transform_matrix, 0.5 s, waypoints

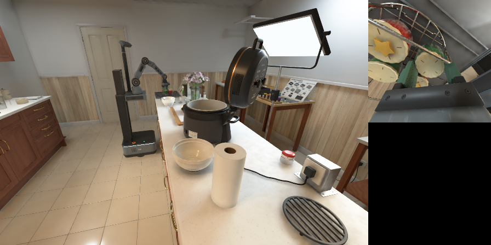R 473 33 86, 0 0 -100, -76 -65 0, 60. Base. Camera 204 -2320 545, 21 89 -40, 97 -24 -1
matrix: 0.652 -0.758 -0.003 0.473 -0.758 -0.652 0.004 0.033 -0.005 0.000 -1.000 0.086; gripper: 0.060
base: 0.000 0.000 0.000

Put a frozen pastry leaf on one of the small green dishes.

matrix: 0.652 -0.758 -0.002 0.473 -0.758 -0.652 0.003 0.033 -0.004 -0.001 -1.000 0.086; gripper: 0.077
